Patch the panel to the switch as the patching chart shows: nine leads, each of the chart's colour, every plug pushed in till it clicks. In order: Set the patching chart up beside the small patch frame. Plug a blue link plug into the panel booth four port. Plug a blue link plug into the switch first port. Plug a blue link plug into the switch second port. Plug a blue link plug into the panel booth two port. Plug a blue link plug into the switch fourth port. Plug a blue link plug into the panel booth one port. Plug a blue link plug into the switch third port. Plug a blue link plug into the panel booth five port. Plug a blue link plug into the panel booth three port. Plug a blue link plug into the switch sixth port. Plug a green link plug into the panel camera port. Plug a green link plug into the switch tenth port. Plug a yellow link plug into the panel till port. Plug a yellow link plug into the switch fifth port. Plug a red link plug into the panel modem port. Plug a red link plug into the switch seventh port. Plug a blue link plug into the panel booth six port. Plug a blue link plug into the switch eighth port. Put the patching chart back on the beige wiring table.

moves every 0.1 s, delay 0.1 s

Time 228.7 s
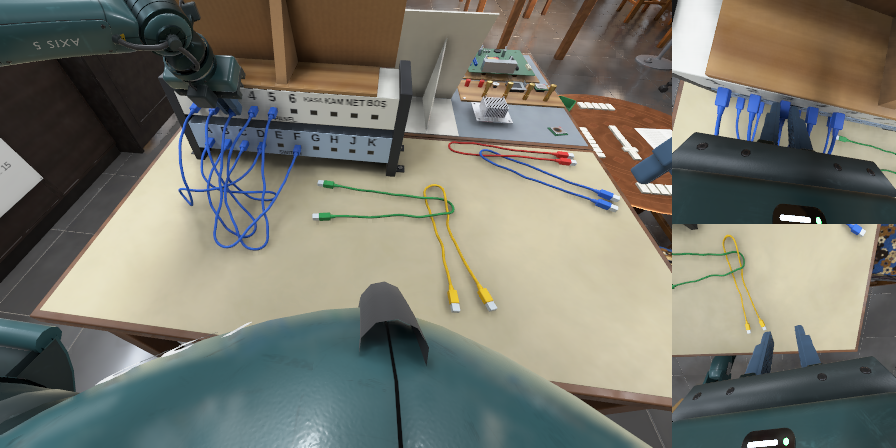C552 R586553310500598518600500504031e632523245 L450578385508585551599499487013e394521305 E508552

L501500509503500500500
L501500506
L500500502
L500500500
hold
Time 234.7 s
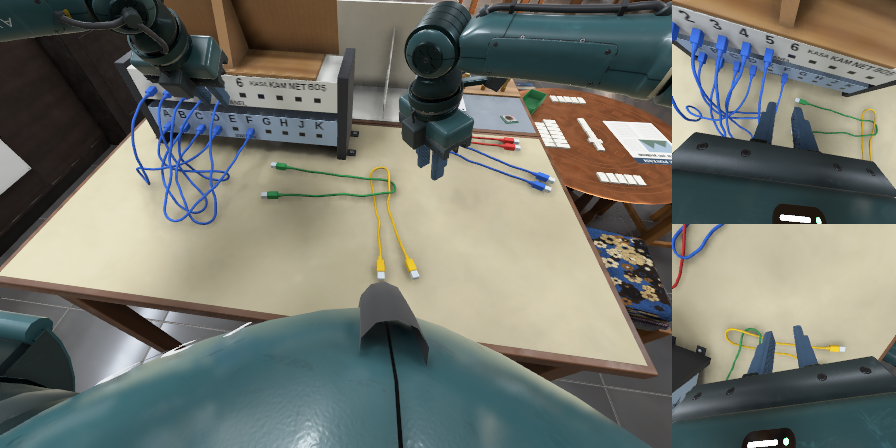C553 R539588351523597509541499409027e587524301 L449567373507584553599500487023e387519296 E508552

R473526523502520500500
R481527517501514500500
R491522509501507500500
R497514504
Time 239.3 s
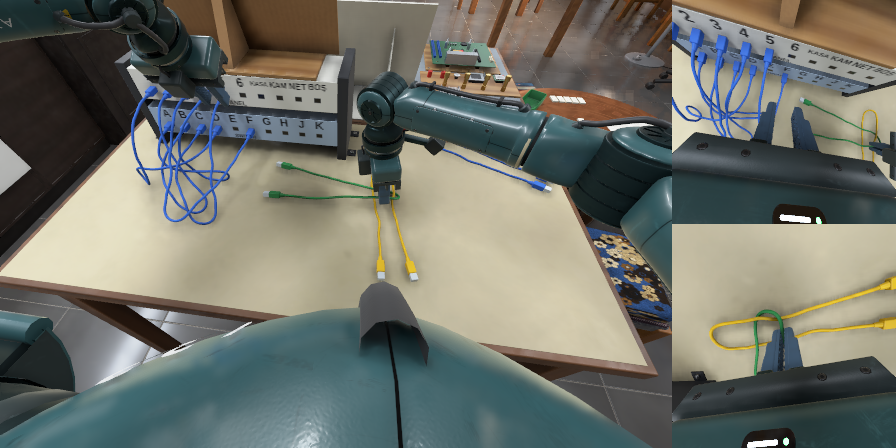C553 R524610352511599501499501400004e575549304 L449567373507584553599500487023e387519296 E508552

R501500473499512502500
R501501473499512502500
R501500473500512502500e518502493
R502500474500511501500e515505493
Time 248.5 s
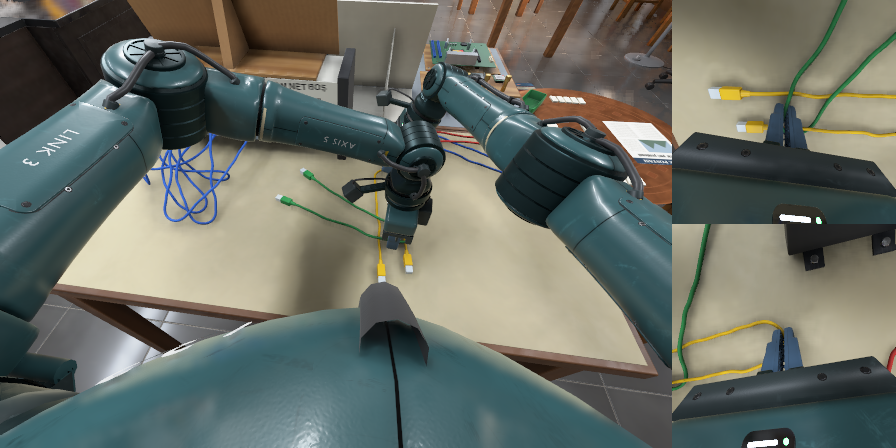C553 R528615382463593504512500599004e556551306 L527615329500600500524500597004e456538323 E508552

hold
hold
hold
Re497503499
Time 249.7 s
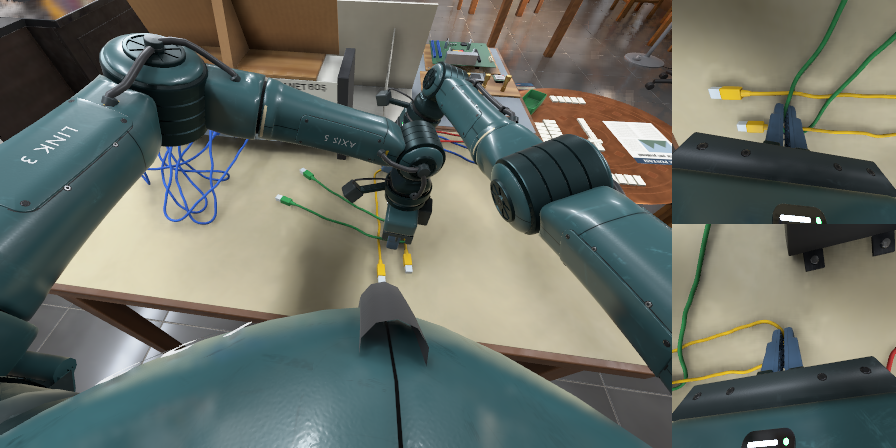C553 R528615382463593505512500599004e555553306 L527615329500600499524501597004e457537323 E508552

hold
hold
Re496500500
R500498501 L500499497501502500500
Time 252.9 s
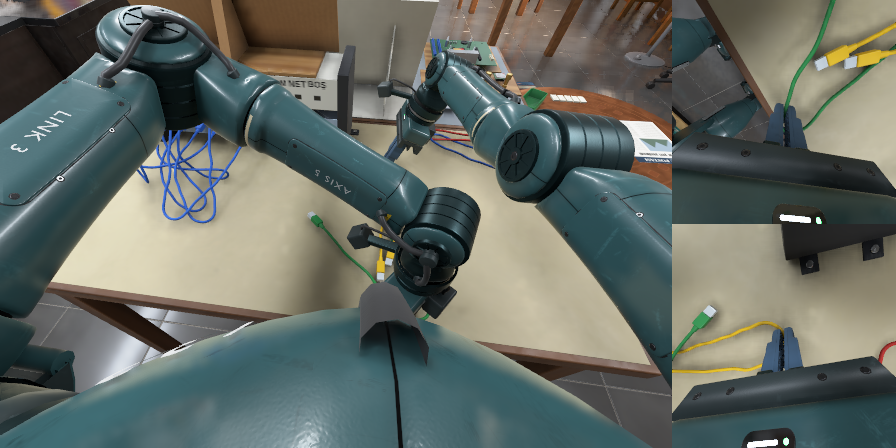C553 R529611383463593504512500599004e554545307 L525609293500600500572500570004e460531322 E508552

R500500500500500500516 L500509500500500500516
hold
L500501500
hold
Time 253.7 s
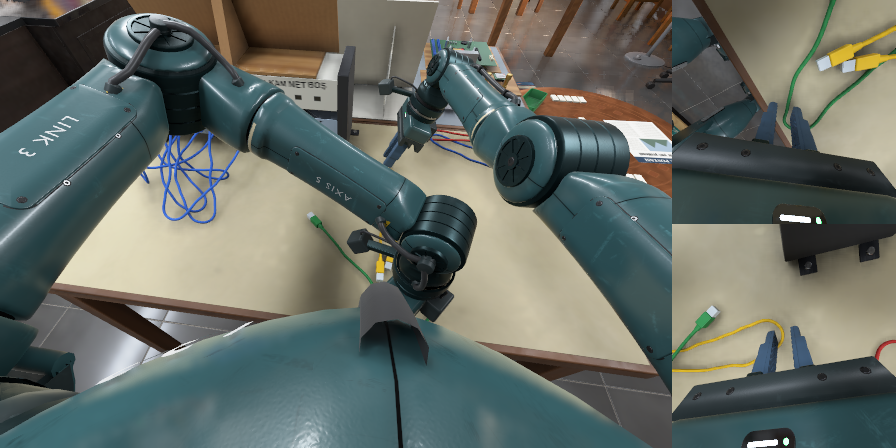C553 R529609383463593504512500599020e554547306 L525611293500600500572500570020e461533322 E508552

R508478498 L500476500
R507482499 L500481500
R505488499 L500487500
R502494499
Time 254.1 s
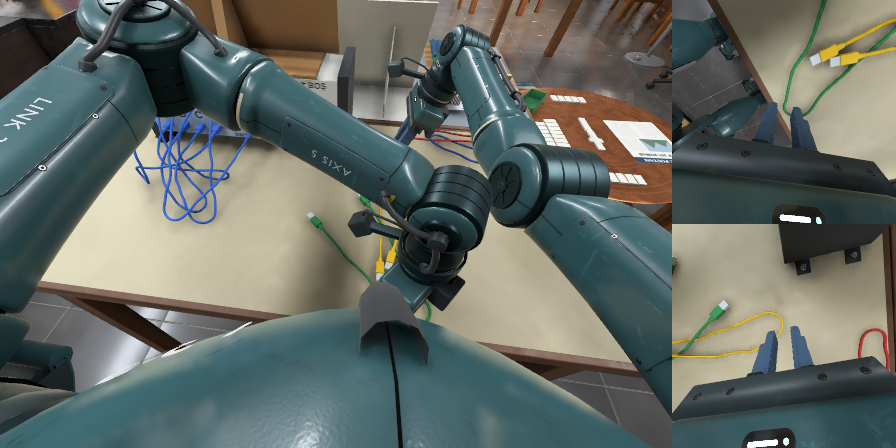C553 R533601383463593505512500599020e554554305 L525602293500600500572500569020e459528322 E508552

L500498500
hold
hold
L489497507501500501503
R500500500500501500500 L476494514503501503507
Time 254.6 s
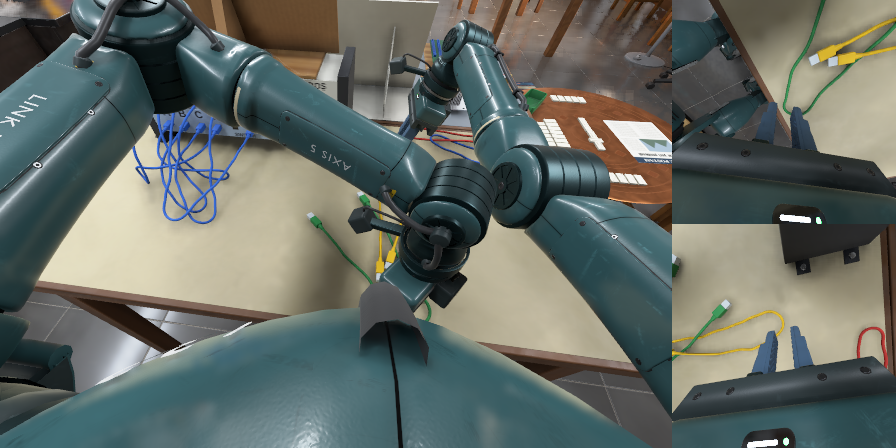C553 R533600383463593505512500599020e554554305 L525601293500600500572500569020e459527322 E508552

R498495495500506499500 L463490521505502505500
R497492489500512499505 L457488525506503506500
R497493482500520499500 L456488525506503506500
R498497478499526499500e491547478 L457489524506503506500
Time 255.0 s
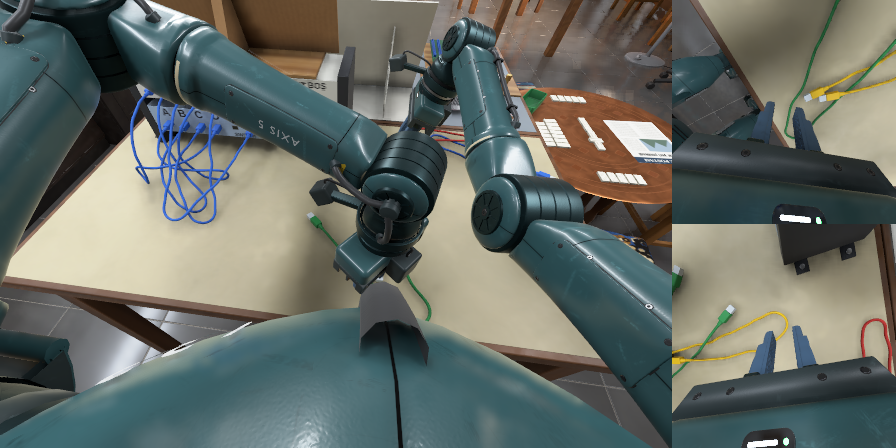C553 R533598380465593509524500597025e552562303 L509596302494600508574500567027e447522323 E508552

R497499474499530499500e497544477 L457488524506503505500
R497500473499531498500e504538477 L455487526506503506500
R497500471499533498500e507532478 L453487527507502506500
R498500470498534499500e510527480 L452487528507502506500
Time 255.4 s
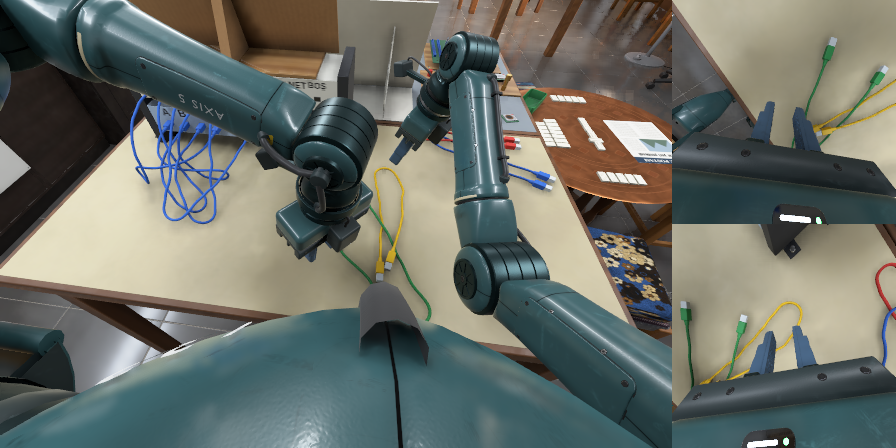C553 R532597369474594522563499578025e550580293 L491591313487598517577500564027e431516320 E508552

R498500473498531499500e505521483 L456488525506503506500
R498500476498527499500e496516486 L461489522506503506500
R499499479498525500500e512510492 L465490520506502505500
R500499477498526500500e543501499 L467491519505501504500
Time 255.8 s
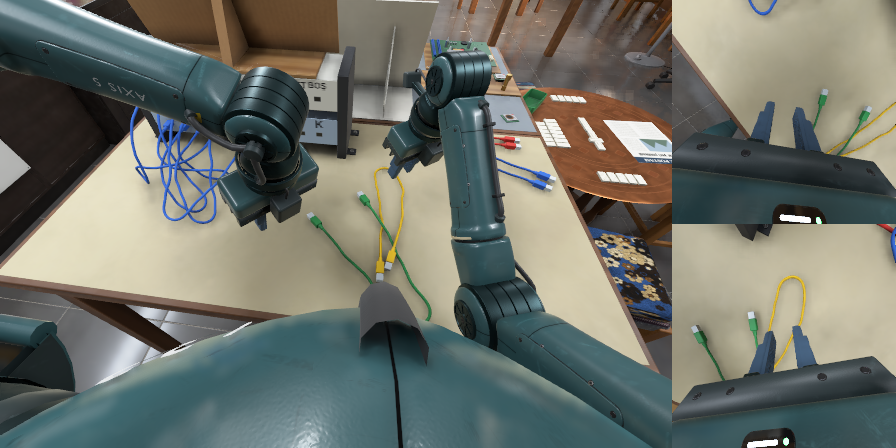C553 R531596358487595528590500544025e551590286 L473586323480594526579500561027e414513314 E508552

R501501474498529499500e562490505 L469491518504501504500
R501502471497532500500e561480509 L474493514504502503500
R501502470497533501500e552473511 L483495509503501502500
R502506472497530501500e538475508 L491497505
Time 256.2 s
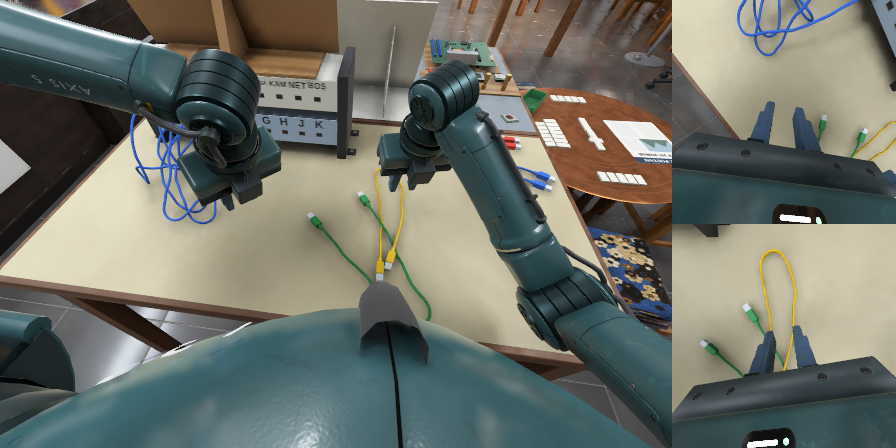C553 R531596347500596529600499502025e572587286 L462583330477592532581499559027e403512308 E508552

R502512476497525500500e523486503 L497499503
R501515485498516500500e512495499 L499500501
R501513494499507501500e508498498
R501509499e506498499
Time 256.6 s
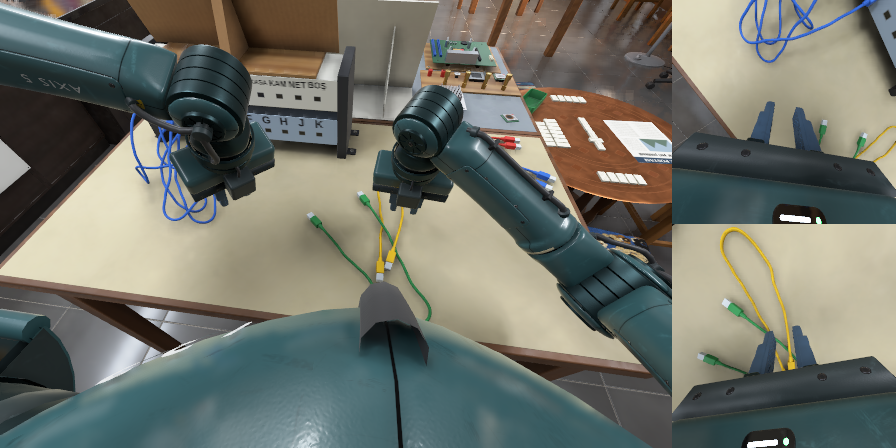C553 R531600339508596525596499472025e583581288 L460583331476592533581500559027e401512307 E508552

hold
R500501500500500500500
hold
R500500500500500500495
R501506501500501500500e502499499
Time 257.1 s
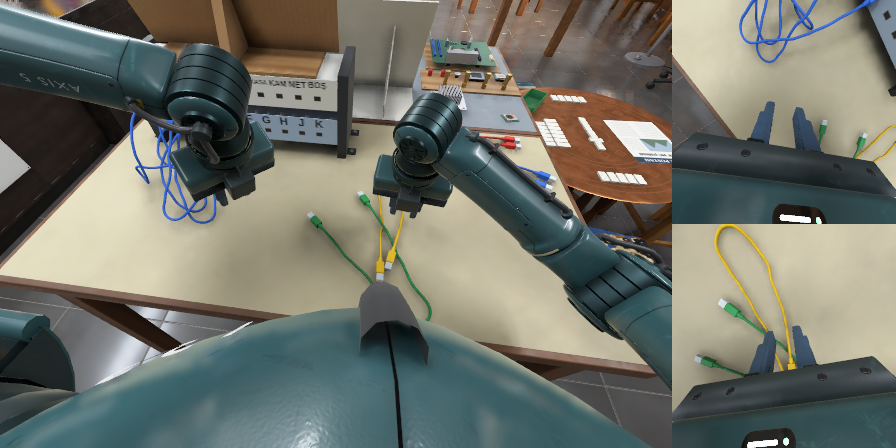C553 R531602339508597525596500471025e584580288 L460582331476592533580500559027e401512307 E508552

R502517501500503500493e507498498
R503524501e510496497
R503525501500502500500e510496498
R502520501e507497498
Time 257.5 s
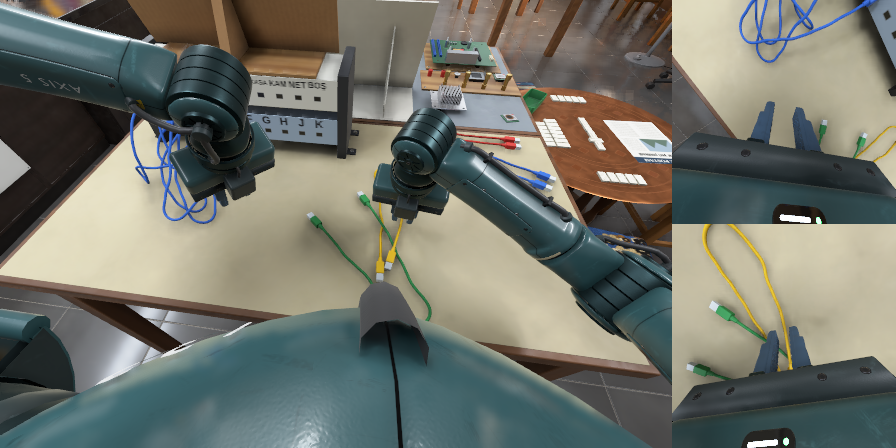C553 R532608339509597525595500469016e587580287 L460583331476592533580500559027e401512307 E508552

R501515500e503501498
R500508500
hold
hold
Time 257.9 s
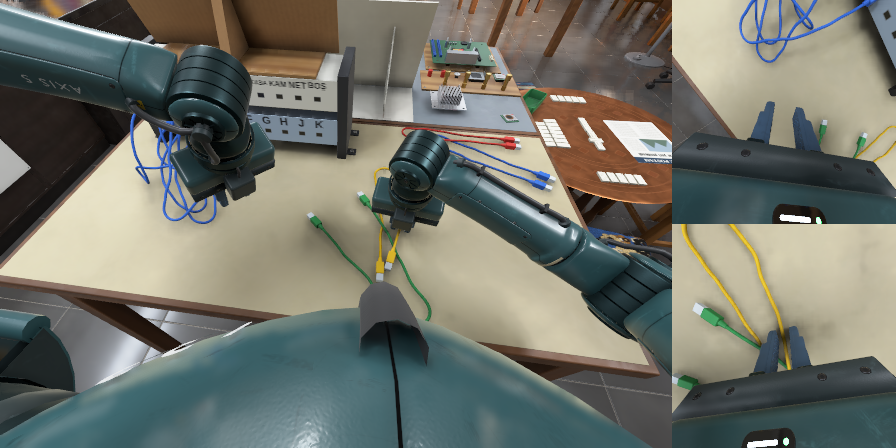C553 R532614339509596525595500468016e589579286 L460583331476592533580500559027e401512307 E508552

R500502500499500500484
hold
hold
hold
hold
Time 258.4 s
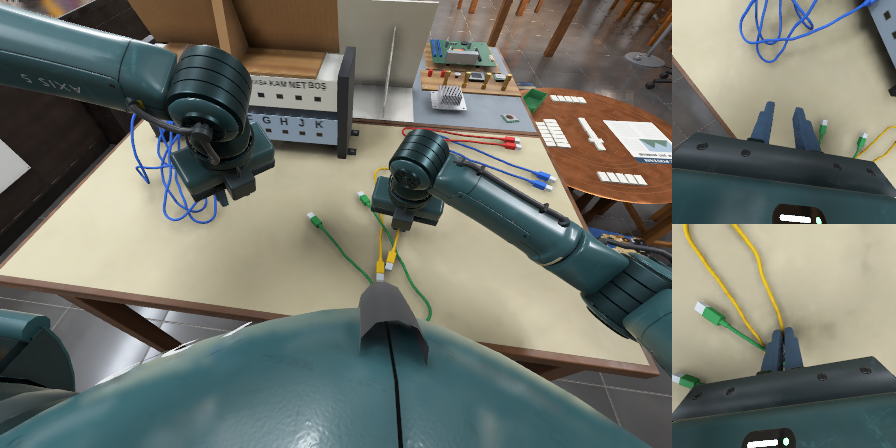C553 R532614339508597525595500468004e589579286 L460583331476592533580500559027e401512307 E508552

hold
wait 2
R503490499500498499500
R505478499500496499500
R506475500500492500500
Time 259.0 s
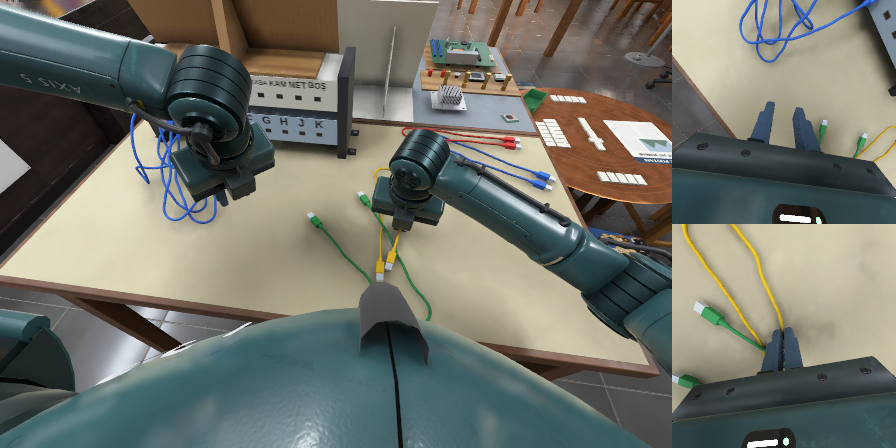C553 R532613339508597524595500469004e589579286 L460583331476592533580500559027e401512307 E508552

R508482499499488500500
R510492499499486500500
R510498499500486500500
R510502498500487500500
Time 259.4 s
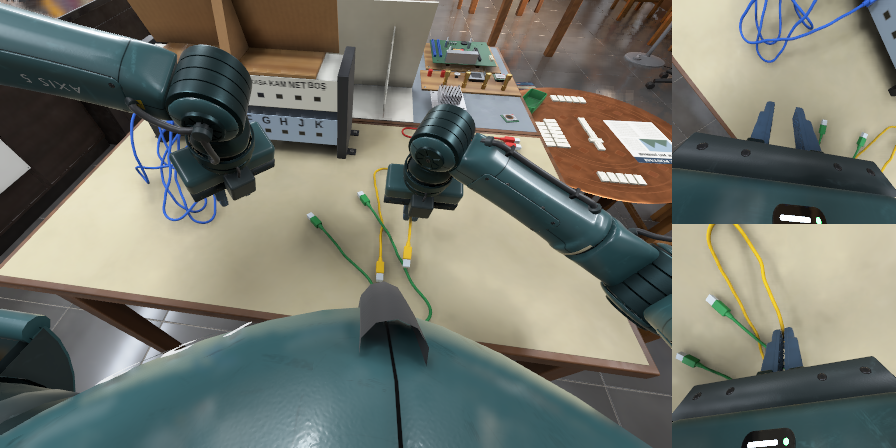C553 R536605339505597525599499484004e593575286 L460583331476592533580500559027e401512307 E508552

R510505498500487500500
R510512498499488500500
R509518498499489500500
R507518499500492500500
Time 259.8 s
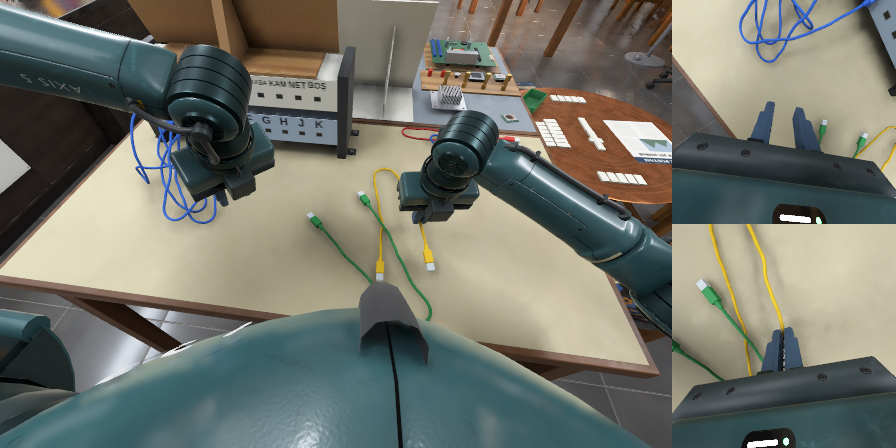C553 R540608338500597526600499503004e599575282 L460583331476592533580500559027e401512307 E508552

R504514499500496500516
hold
R500502500
hold
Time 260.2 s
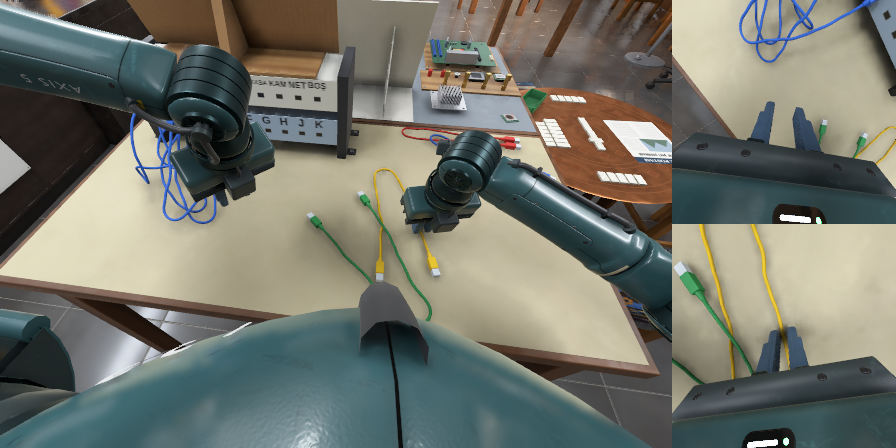C553 R542613338498597525599499511017e602576279 L460583331476592533580500559027e401512307 E508552

R501499500
R501491497
R501481495
R500476494
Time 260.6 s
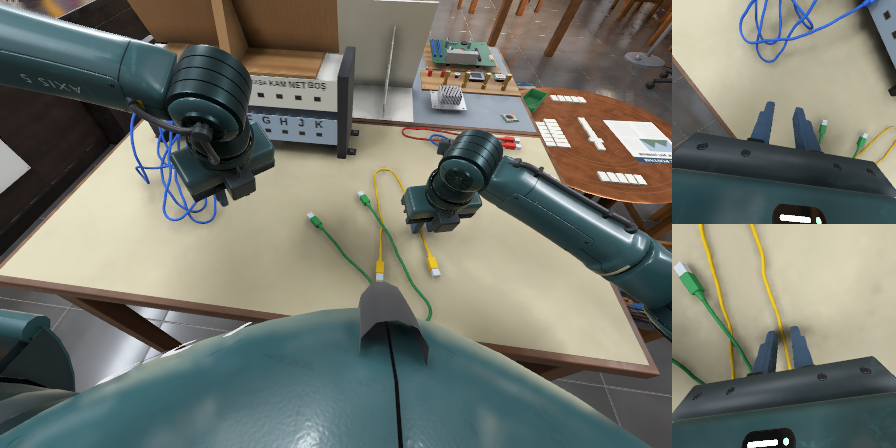C553 R542612337498597525599499510020e602576279 L460583331476592533580500559027e401512307 E508552

R500476494
R500481495e503491504
R500489497
R500495499
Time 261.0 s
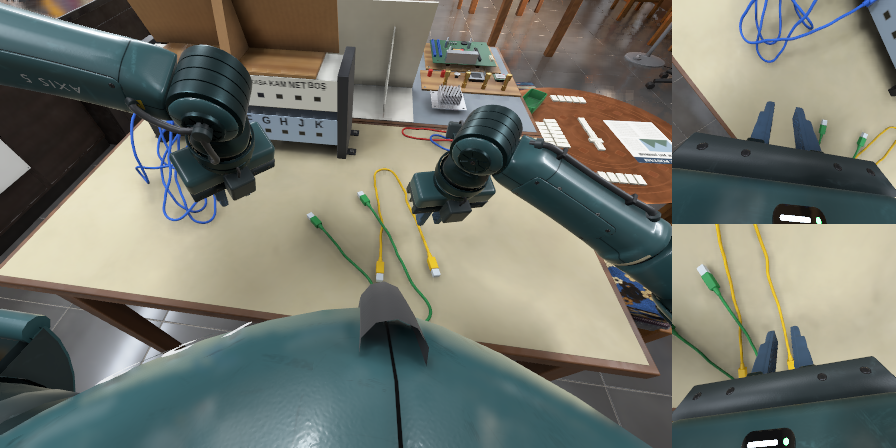C553 R542603335498597525599499510020e603572281 L460583331476592533580500559027e401512307 E508552

hold
hold
hold
R504490498500500500503 L514505501
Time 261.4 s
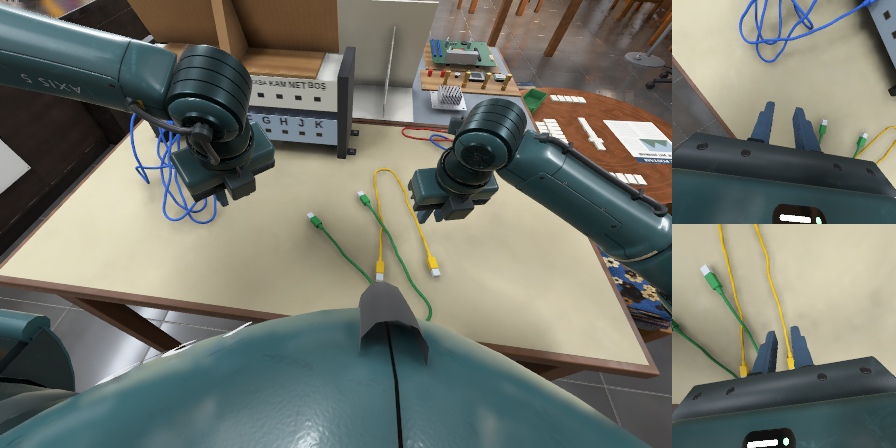C553 R542601335498597525599499510020e603571281 L460583331476592533580500559027e401512307 E508552

R511478496500500500508e511483501 L529510502500501501500
R522469494499501500500e523469497 L543514503
R531466491498502500500e529464491 L551516504
R535465489498502500500e531463485 L554518505
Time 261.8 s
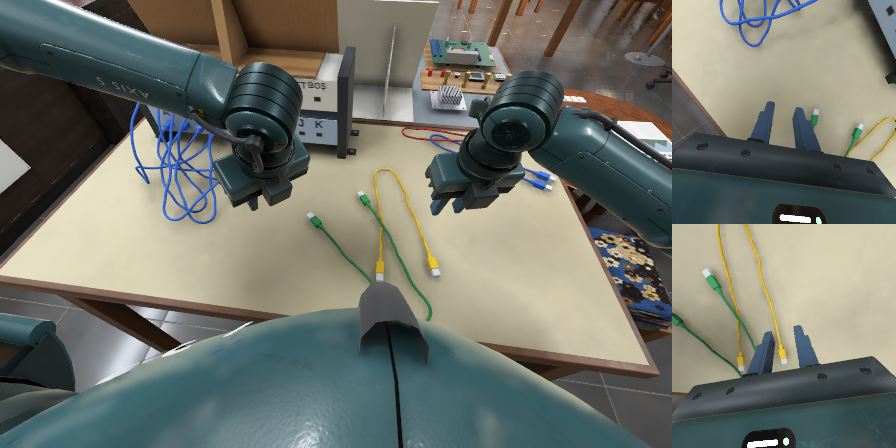C553 R548592333498597525600499510028e608565281 L473587332476591533581501559027e413512313 E508552

R536464488498502500500e529464482 L553520505
R535464488497502500500e526466480 L541524506
R535464488497502500503e522470479 L526527508
R536464489498502500500e518474478 L511523508
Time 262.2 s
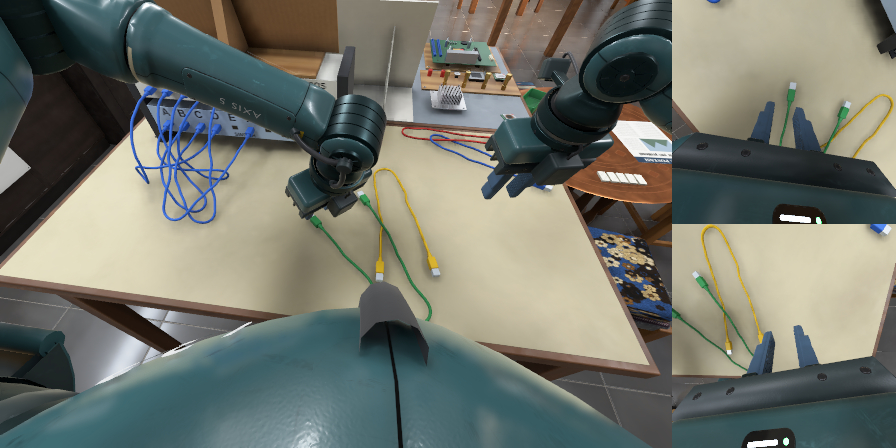C553 R563576327499598522600499507029e619550274 L492596334475591532581501559027e435517321 E508552

R536465489498503500500e518474475 L501515505
R536464488498503500500e515473476 L498507502
R535466488497502500500e512476477 Le498502500
R531469490e508482482 L500500501501500500500
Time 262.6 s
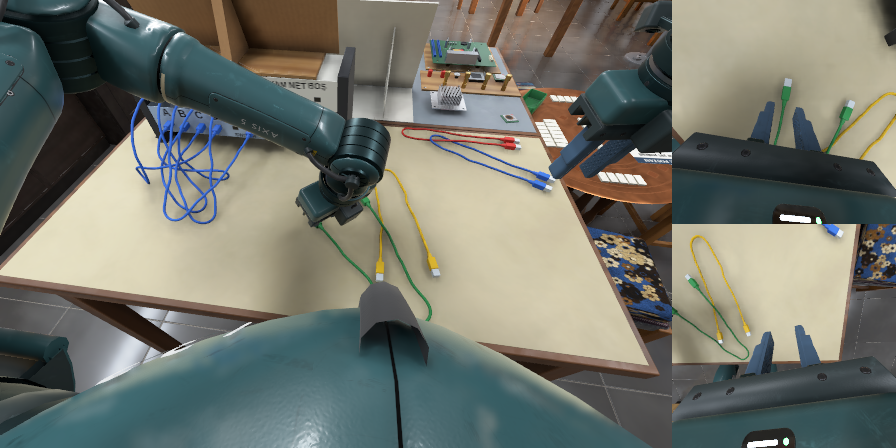C553 R578562322500598520600500504031e627539264 L494602336476591533581501559027e439522323 E508552

R525476492498501500500e506486485
R516483495e504490490
R510490497e503492492
R504496498500501500500
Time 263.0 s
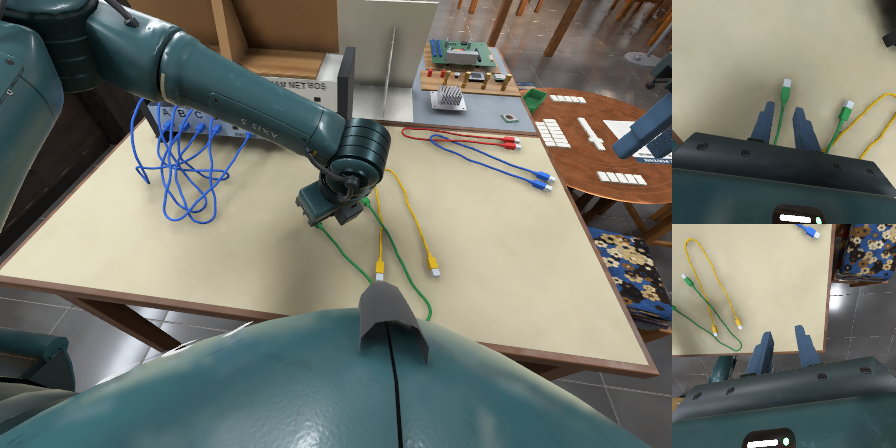C553 R587552319500599517600500503031e630532257 L494602336476591533581500559027e439522323 E508552

hold
hold
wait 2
R500500501
hold
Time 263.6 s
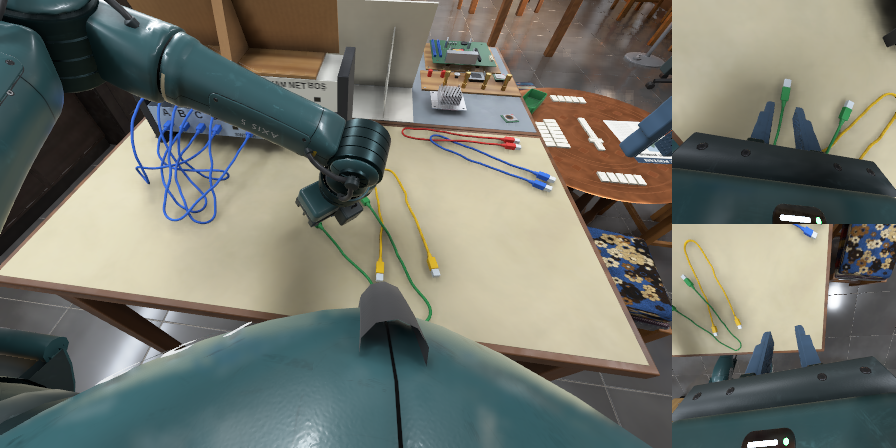C553 R588552319500598517600500502031e630531256 L494602336476591533581500559027e439522323 E508552

hold
hold
L499504502503500502500
L497508504506499505500
L497512506509499507500
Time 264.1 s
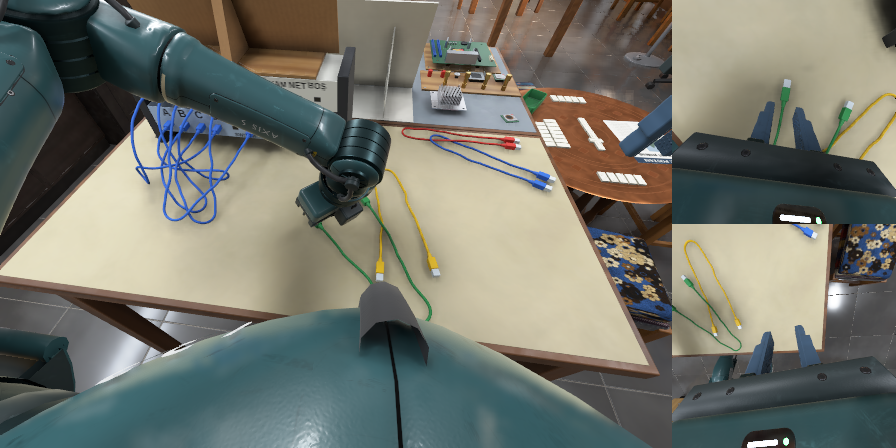C553 R588552319500598517600500502031e630531256 L494602336475590535581500559027e440522323 E508552

L496515507511498508500
L495517507508499506500
L495518507505499503500
L496515506
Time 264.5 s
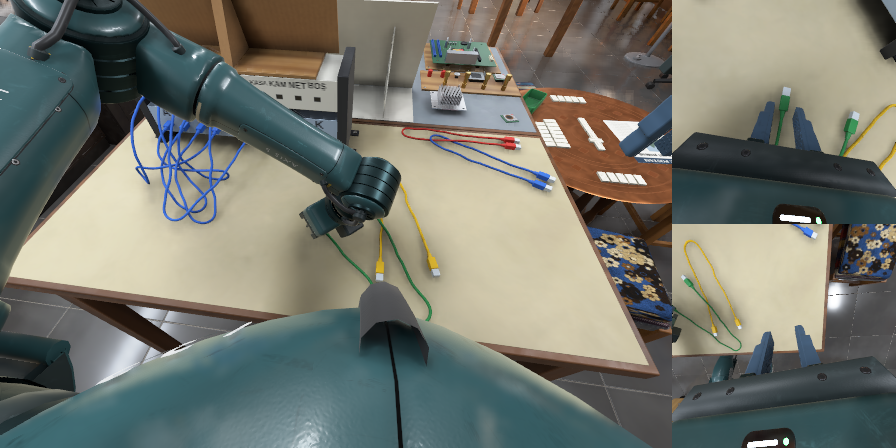C553 R588552319500598517600500502031e630531256 L492608339465582545580500561027e447525323 E508552

L497511503
L499505502
hold
hold
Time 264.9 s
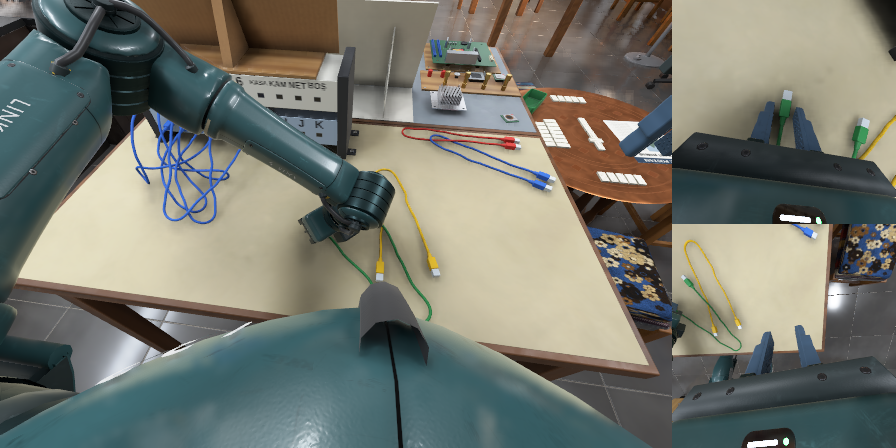C553 R588552319500598517600500502031e630531256 L491613341464581547579500561027e448528324 E508552

L500501500500500500473
hold
hold
hold
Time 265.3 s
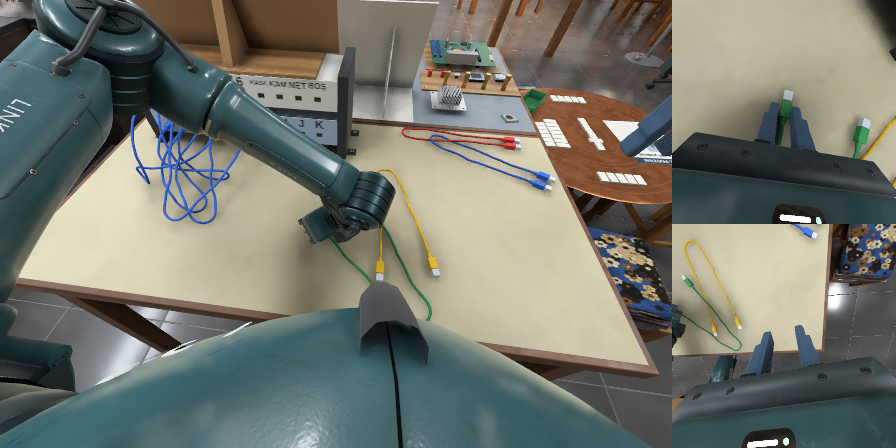C553 R588552319500598517600500502031e630531257 L491613341464581547579500561014e448528324 E508552

hold
hold
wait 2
R489506504501499500500 L501489499
R478513509502499500497 L499478496500501500500
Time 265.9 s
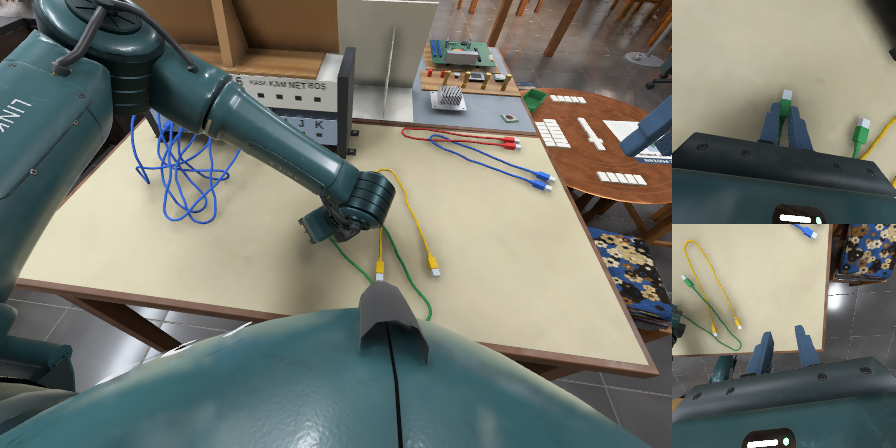C553 R588552319500598518600500502031e630531256 L491613341464581547579500561013e448528324 E508552

R467520513503499499500 L488472487500504500500
R460524516504498500500 L476475476499506500500
R456527517504498500500 L468480470499508500500e469477493
R456527517504498500500 L465486469500509501500
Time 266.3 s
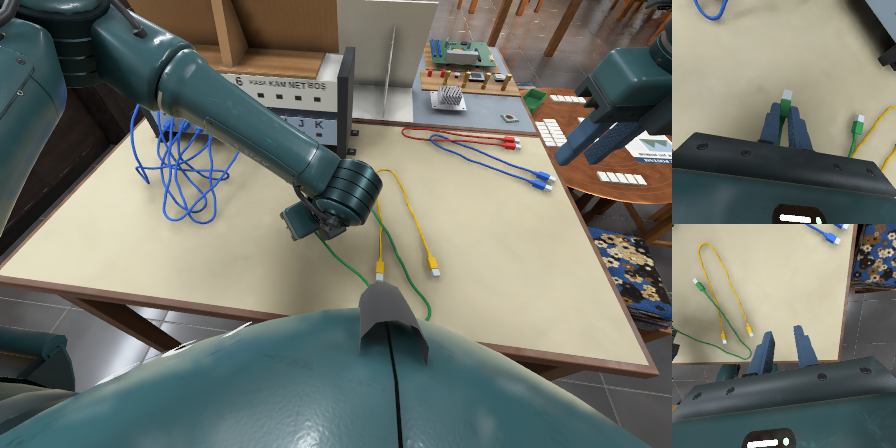C553 R573561325500598522600499504028e627533264 L484602334468581549583499556013e441520323 E508552

R457526516505498500500e482507528 L467491473500508501500
R457526517505498501500 L473495478500507500500
R457526517504498501500 L482498485499505500500
R457527517504498501500 L489499491500503501500
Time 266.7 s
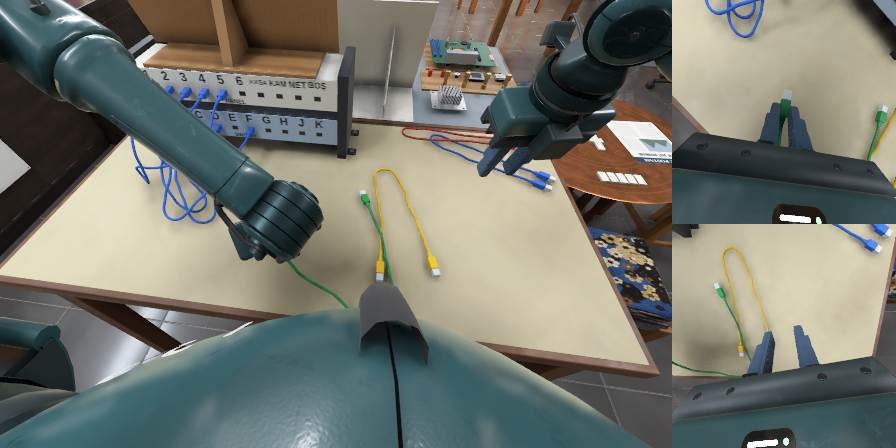C553 R557570332499596527600499506028e619537277 L473598324473581552589499546013e429514320 E508552

R457526517505498500500 L495500496500501501500
R457526517505498500500 L498500498
R457526517505498501500
R457526517505498501500e470510521
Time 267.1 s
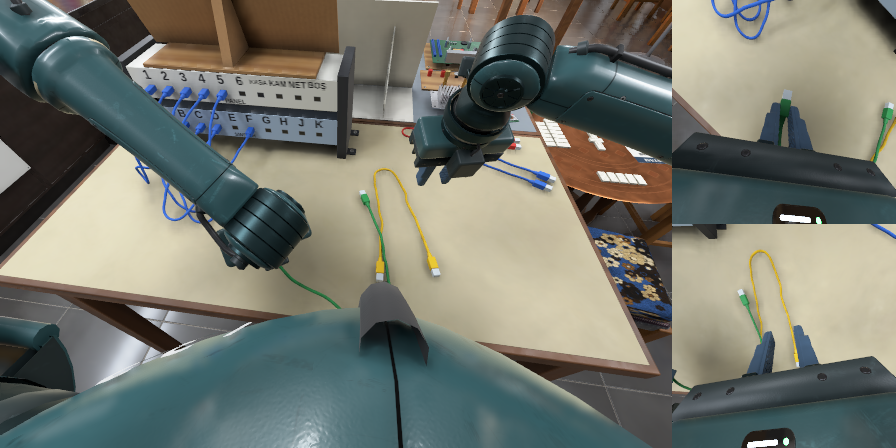C553 R536583340498594534600499509028e607542289 L470598322474581553590500544013e427514319 E508552

R458527517505498501500
R460527518504498500500
R470529516503498500500
R483528514
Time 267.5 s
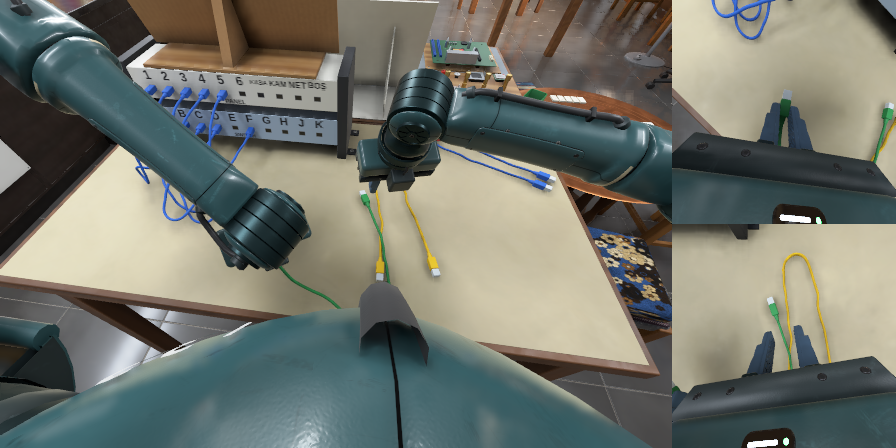C553 R519594347496592539599499512028e593548297 L470598322474581553590500544013e427514319 E508552

R493522510
R498513506
R500506503
R501502501
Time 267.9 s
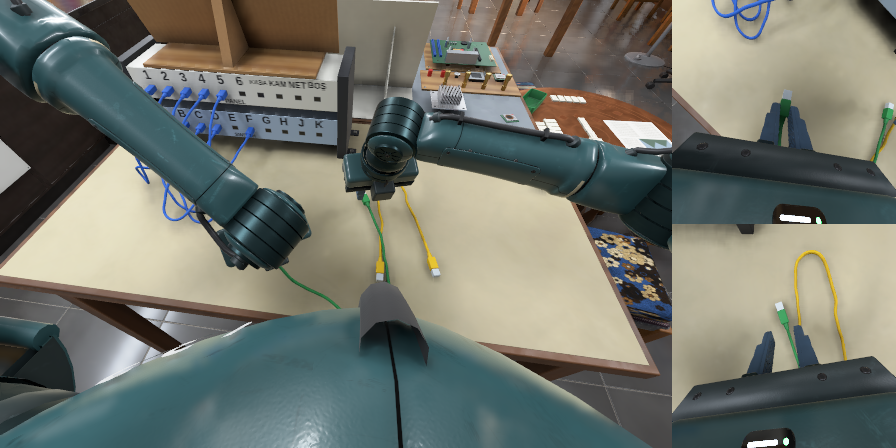C553 R516602350495592540599499513028e588552299 L470598322474581553590500544013e427514319 E508552

hold
hold
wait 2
R500504503504498501497
R500508506508495502494
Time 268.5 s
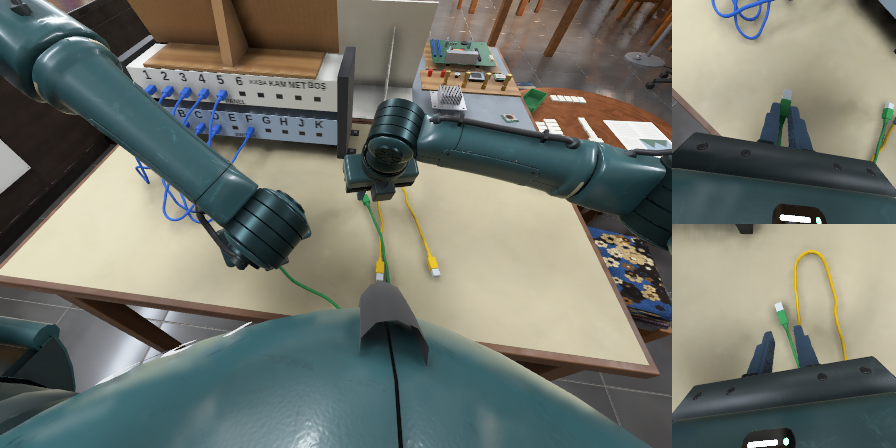C553 R516603351495591540599500513028e588553299 L470598322474581553590500544013e426514319 E508552

R501512509512493503500
R500514510513493503500
R500517510511494502500
R498518509507496501500
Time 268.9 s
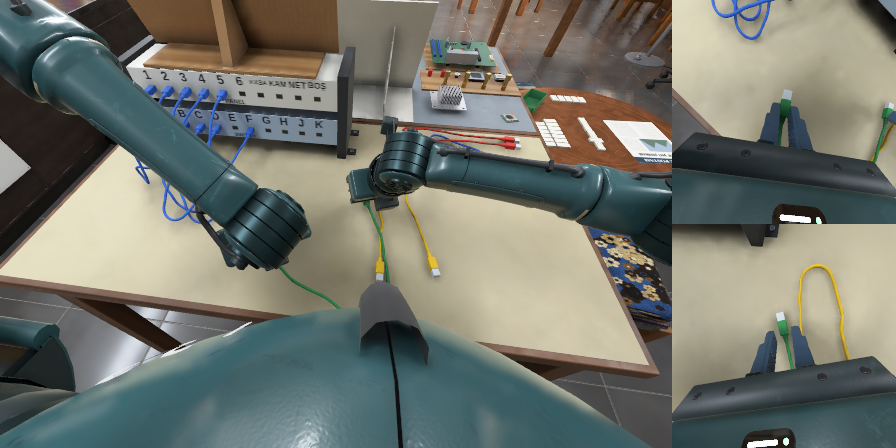C553 R516608354488583554598500522022e592557296 L470598322474581553590500544013e426514319 E508552

R499515508503498501500e499505499
R499512505
hold
R500504501
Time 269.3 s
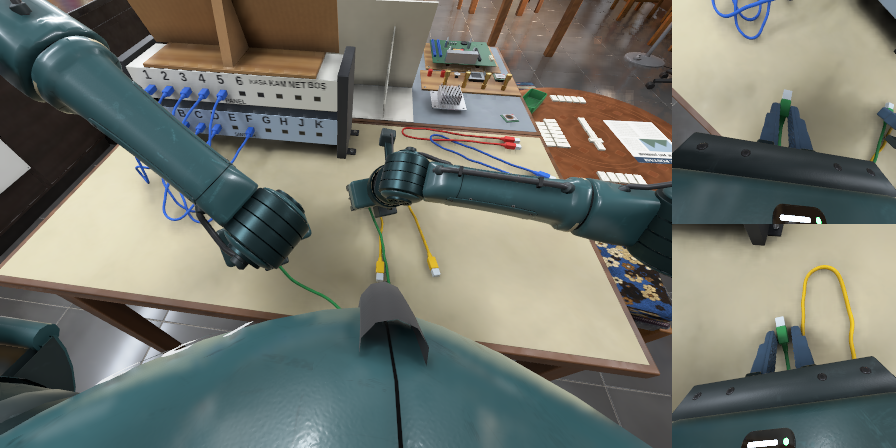C553 R515613357485581557597500525022e592559295 L470598322474581553590500544013e426514319 E508552

R500504501500500500478
hold
hold
hold
